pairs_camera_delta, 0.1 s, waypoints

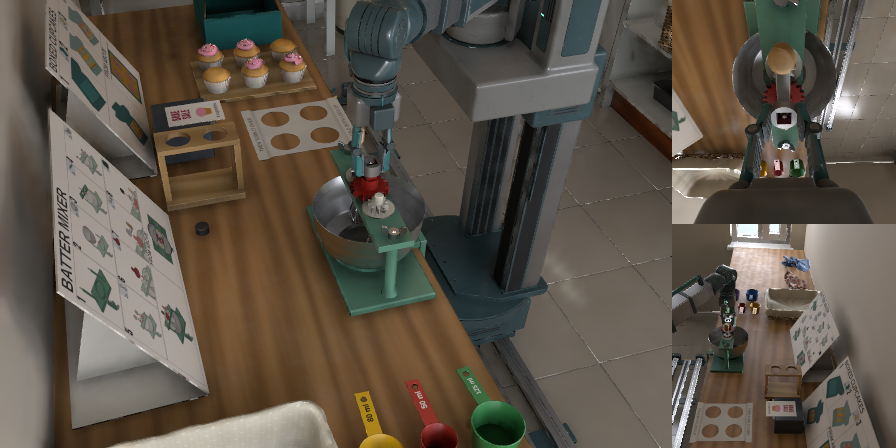R 56 -99 1166, -1 75 66, 96 -19 23, 30. Base. Camera 885, 1 -76 -65

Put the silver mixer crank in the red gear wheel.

position x=+0 y=+9 z=+7 rotation rx=+0.0 ry=+0.1 rz=+0.1 grip=-11 | base forward=+0 left=+0 turn_left=+0.0
